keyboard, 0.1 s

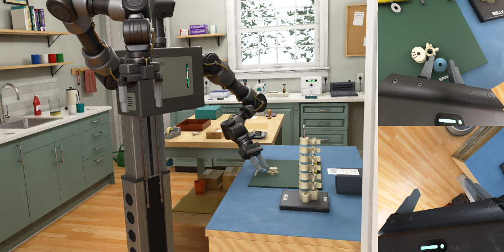R -143 147 1178, 0 100 0, 74 0 67, 110. L 307 535 1791, 47 71 -53, -74 0 -67, 34. Base. Camera 577, -1 18 98, 100 5 0

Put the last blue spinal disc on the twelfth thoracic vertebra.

L> d7 r15 s14 i1 e1 j1 x10
